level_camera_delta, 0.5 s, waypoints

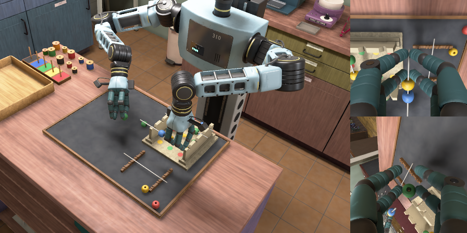R -131 832 911, 5 66 -75, 15 74 66, 17, tips 19 -17 131, 19 17 131, -19 18 132, -19 -17 132. L 79 807 768, 4 100 -3, -61 0 -79, 0, tips 19 8 131, 19 -8 131, -19 -8 130, -19 8 131. Base. Camera 949, 5 67 74, 100 -8 0

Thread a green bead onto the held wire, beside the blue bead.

R528494481491513467501t500500500i500500500m500495498r500504498 L500500500t500498499i500504498m500505498r500495498
